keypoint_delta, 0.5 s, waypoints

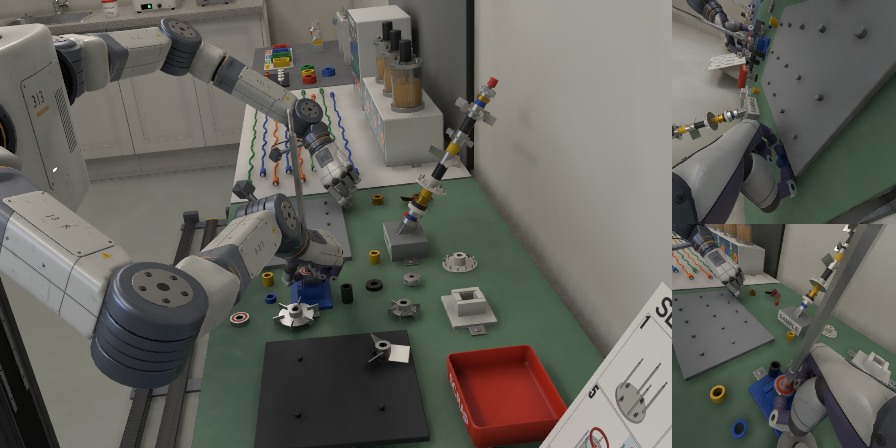R -96 573 992, -21 92 32, 82 -2 57, 16, tips 17 25 107, 17 68 108, 7 44 68, -10 42 60, -21 41 55. L -19 611 1370, 50 87 3, -6 0 100, 7, tips 18 -31 106, 18 -61 108, 7 -44 65, -10 -42 58, -22 -41 52. Camera 612, -4 43 90, 100 9 0

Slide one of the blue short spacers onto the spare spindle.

R501505501494500495504500501t500495501i500505500m500500499r500500500l500500500 L500500499500500496500500509t500498499i501505498m500500500r501501500l501501501
